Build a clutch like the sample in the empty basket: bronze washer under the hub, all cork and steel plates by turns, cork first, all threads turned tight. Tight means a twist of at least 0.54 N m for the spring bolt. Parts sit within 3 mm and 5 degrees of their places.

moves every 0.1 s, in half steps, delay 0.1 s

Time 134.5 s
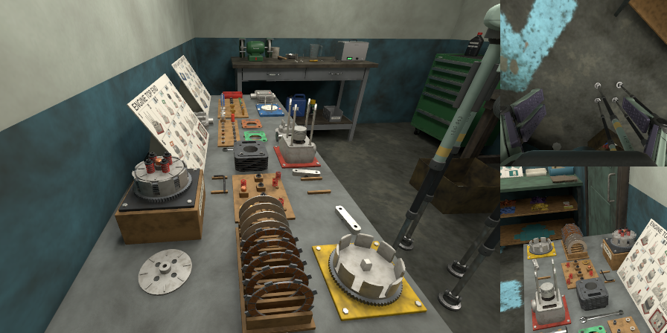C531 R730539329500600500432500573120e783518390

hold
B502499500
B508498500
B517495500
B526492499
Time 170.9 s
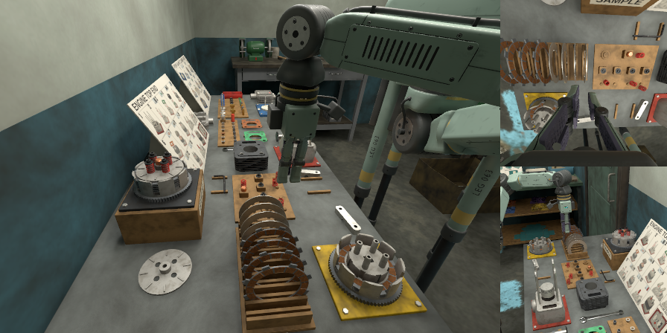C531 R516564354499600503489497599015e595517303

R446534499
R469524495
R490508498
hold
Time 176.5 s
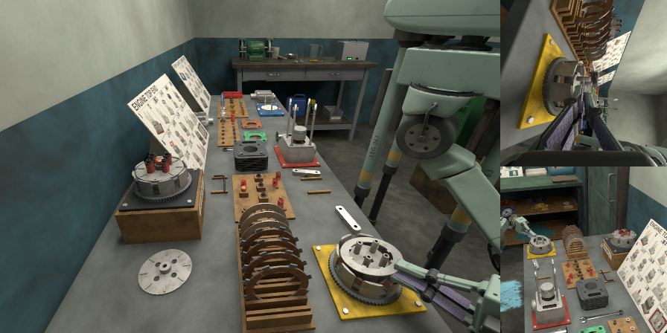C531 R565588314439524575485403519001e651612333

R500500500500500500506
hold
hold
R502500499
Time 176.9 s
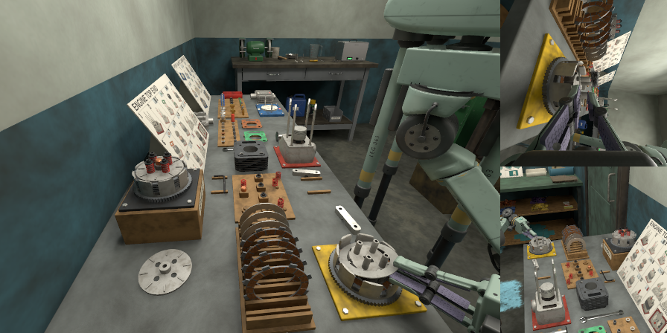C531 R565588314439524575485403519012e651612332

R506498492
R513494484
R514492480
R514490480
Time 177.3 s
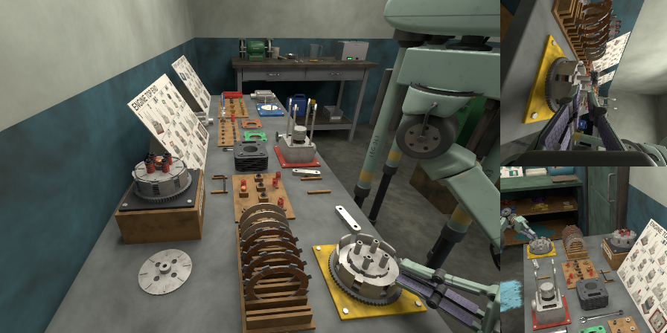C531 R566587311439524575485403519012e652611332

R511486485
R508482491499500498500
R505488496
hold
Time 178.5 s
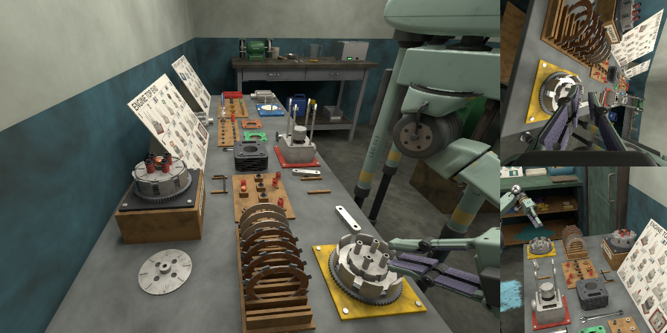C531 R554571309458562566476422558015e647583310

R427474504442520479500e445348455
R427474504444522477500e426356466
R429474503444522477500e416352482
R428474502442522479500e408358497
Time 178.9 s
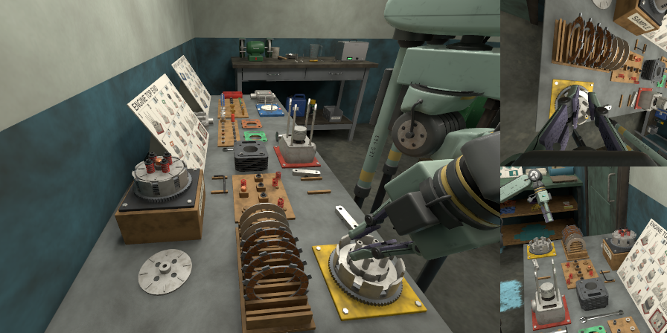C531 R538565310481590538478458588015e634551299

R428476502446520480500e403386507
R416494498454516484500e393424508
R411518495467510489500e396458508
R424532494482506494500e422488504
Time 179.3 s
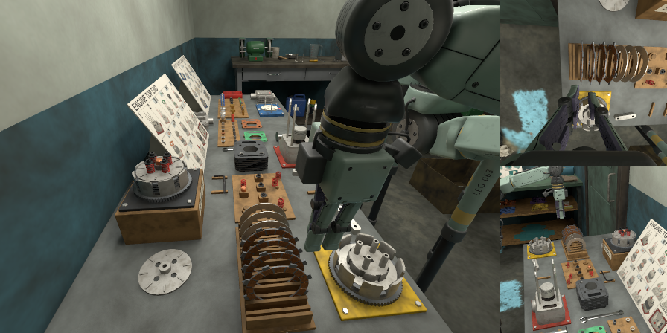C531 R521562310498600505488495599015e612526299

R442534494e445506500
R469522495e475510498
hold
hold
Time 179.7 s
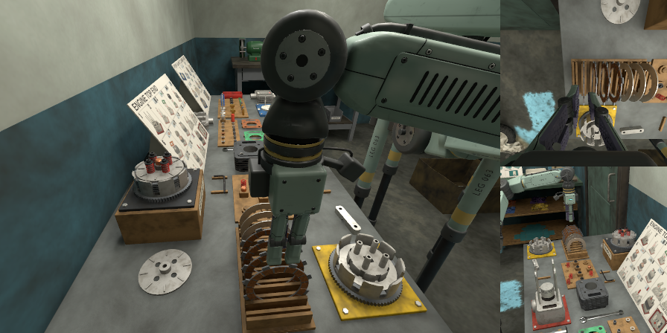C531 R510567309500600500490500600015e598525299

R502502499
hold
hold
hold
hold
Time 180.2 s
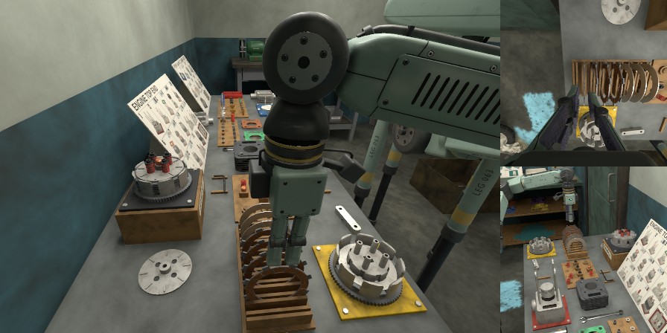C531 R511567309500600500490500599015e599525299

hold
R501520502
R501540502
R500546500
R500538500
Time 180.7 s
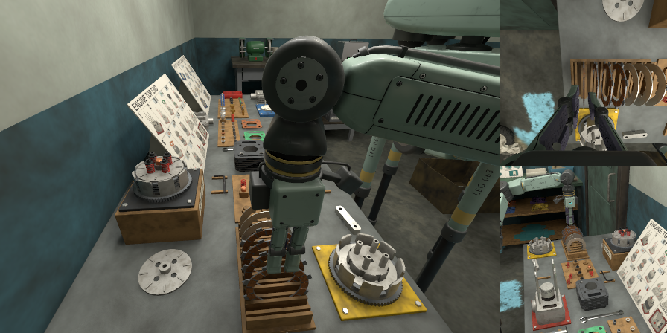C531 R511573309500600500490500599015e599528298

R501520502
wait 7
R499500498500500500485
hold
R500500500
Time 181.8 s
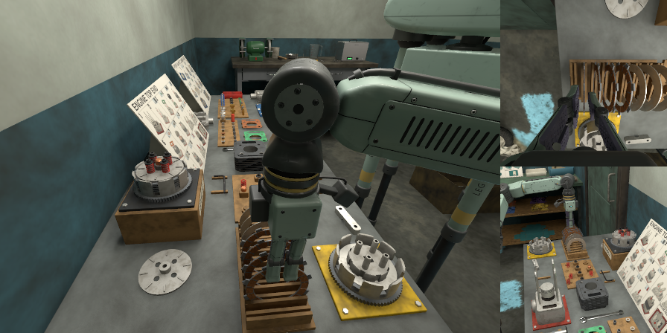C531 R511577309500600500490500599015e599530298

hold
hold
hold
hold
hold
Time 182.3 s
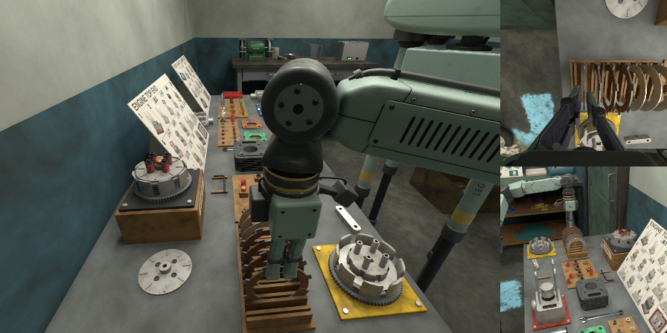C531 R511577309500600500490500599006e599530298

hold
hold
R500478500e501484504
R502440499e499464511
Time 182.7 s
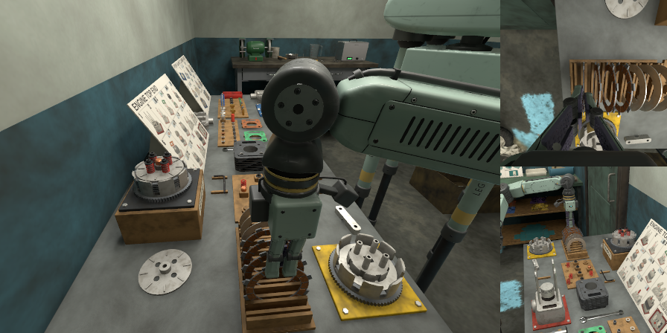C531 R511577309500600500490500599003e599530298

R517410498507498502500e512462511
R540394497514496504500e533470508
R566410494526492506500e561494500
R584436494542490512500e584526494
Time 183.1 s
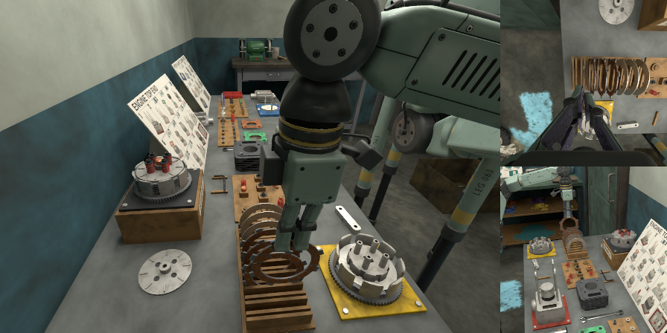C531 R515559308498600505488495599003e603523300

R590470494554488514500e603546494
R584504496561484516500e609560498
R577528500562484517500e603586501
R575540501564484519500e596614504
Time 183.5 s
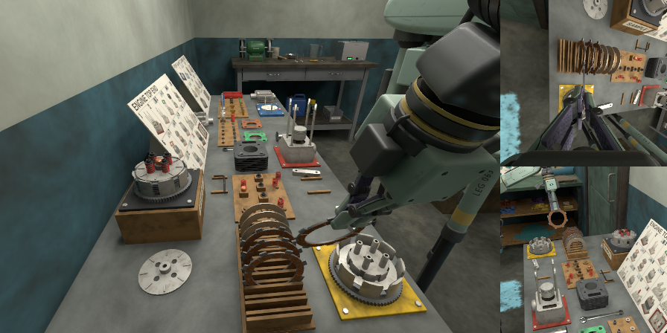C531 R533551308485591538482459590003e624531299

R573542506562486517500e587622515
R574544510562484517500e587630531
R571546512562486517500e572642541
R570546514561486516500e563644554
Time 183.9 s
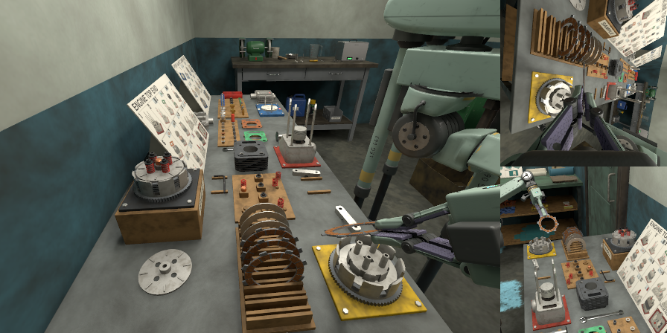C531 R549560309467562571481422559003e644557303

R560552514551488514500e551626559
R542560512536492511500e536594554
R523564509522496507500
R510562505
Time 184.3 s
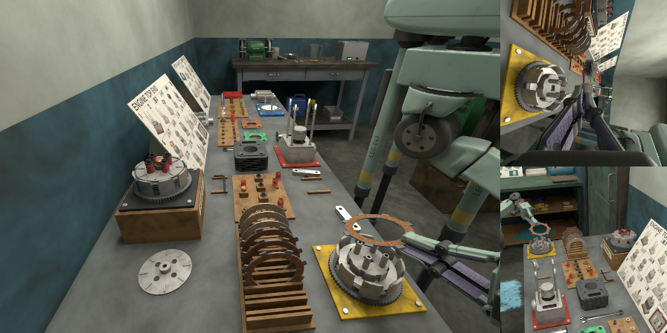C531 R561571312454528584488404525003e655583315

R501544502
R500520500
hold
hold
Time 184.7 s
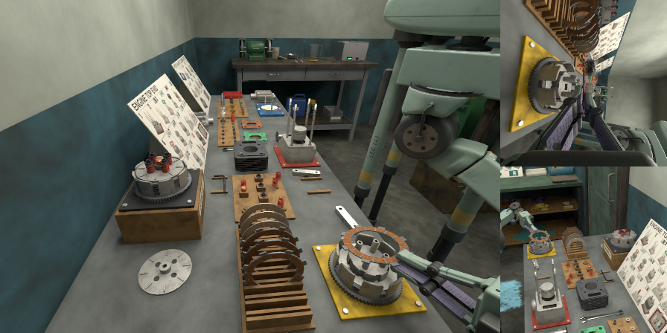C531 R562581312453524585489403521003e656590319

hold
R498514501
R498528501502502499500
R500532500
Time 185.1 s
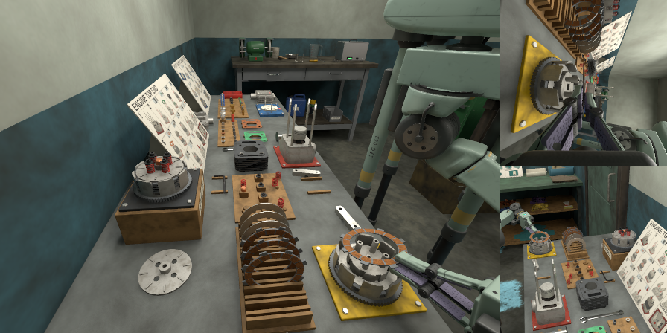C531 R562583312453524585489403521003e656591319

R502530499e501506504
R500518500e503500503
R500506500
hold
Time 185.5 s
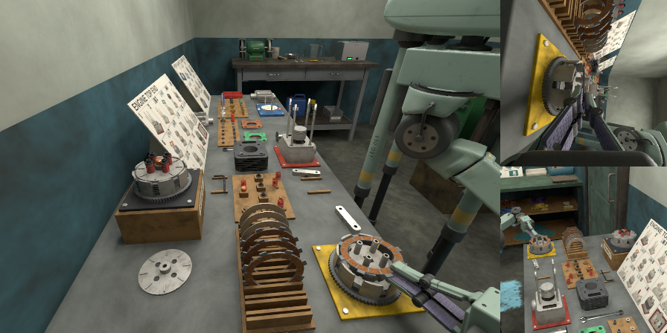C531 R562588312454523586488403520003e655593320

hold
R500500500500500500510
R500498500500500500506
hold
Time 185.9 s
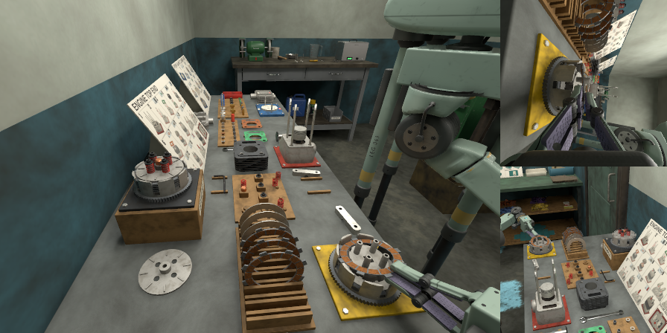C531 R562588312454524586488403521007e655593320

R500500500
R502500499
R505498490
R510494481497500500500
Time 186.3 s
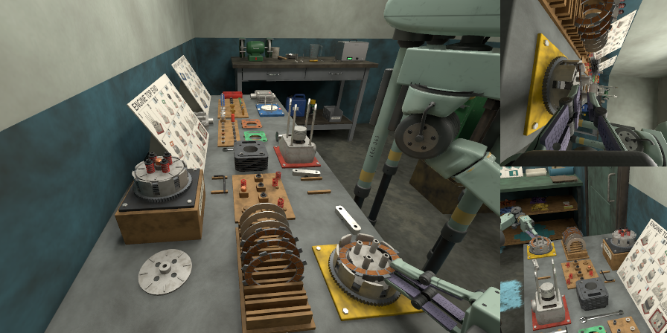C531 R563588312454524586488403521012e655593320

R512492477
R513490478
R510486484
R503482492
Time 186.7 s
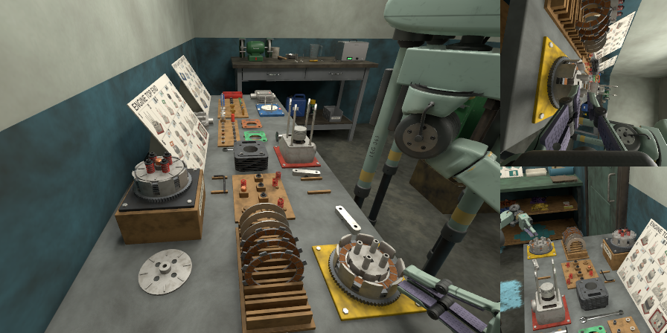C531 R565586307454525585488403522012e655591319

R502486496
hold
hold
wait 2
R492468507494502500503
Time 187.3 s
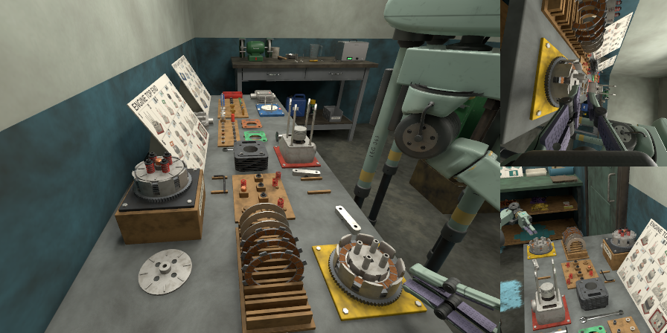C531 R566583307454525585488403522012e655589318

R480440517483504496503e496452474
R457446539465508490500e491426462
R436466560450512485500e479416457
R425476570443514483500e462408453
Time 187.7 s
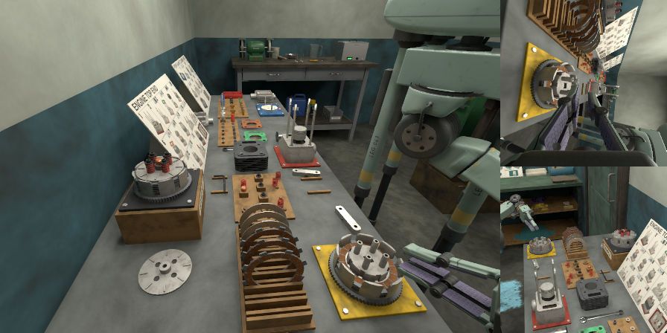C531 R561574311458538582485408536015e654580313

R425476572440516483500e447390451
R427476571442516484500
R427476568443514483500
R425474570442514484500e398362474
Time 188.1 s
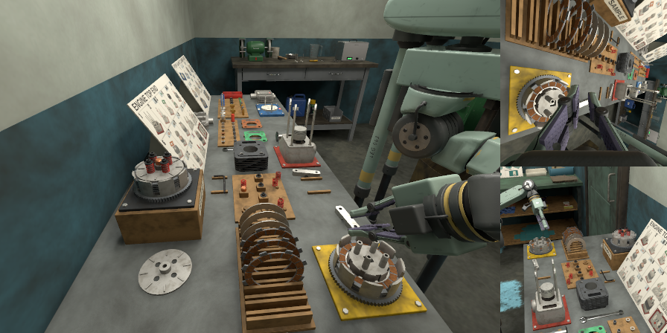C531 R545569326475575561481434573015e643557302

R425474570442514484500e382352491
R425474567442514484500e366356510
R423478564444514484500e349388521
R418498549456512488500e351438523
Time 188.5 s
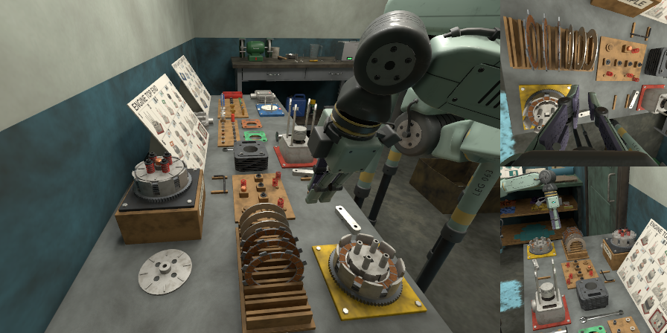C531 R528564341492597524485475596015e616526299

R417520529471506494500
R427530510487502498500
R442532500
R469522495500500503500
